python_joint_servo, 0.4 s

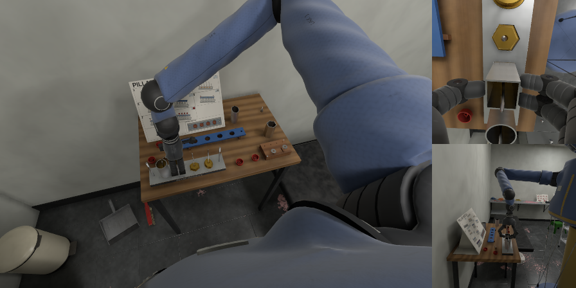R joints 96 23 -118 122 -64 -10 14, 569 -38 80, 2 2 -100, -99 15 -2, 41, tips 0 -34 159, 15 29 160, -15 29 160. Torso joints 826. Head -22 53. Camera 126 -33 783, 55 -22 -81, -38 -92 0
arm.servo_j([1.684, 0.400, -2.064, 2.132, -1.122, -0.170, 0.249])
arm.gripper.move(0.041)
arm.move_thumb(0.000, -0.034, 0.159)
arm.move_index(0.015, 0.029, 0.160)
arm.move_middle(-0.015, 0.029, 0.160)
torso.move(0.826)
head.move(-0.390, 0.932)

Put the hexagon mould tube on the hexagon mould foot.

arm.servo_j([1.744, 0.435, -2.051, 2.182, -1.137, -0.126, 0.263])
arm.gripper.move(0.063)
arm.move_thumb(0.000, -0.042, 0.169)
arm.move_index(0.015, 0.043, 0.172)
arm.move_middle(-0.015, 0.043, 0.172)
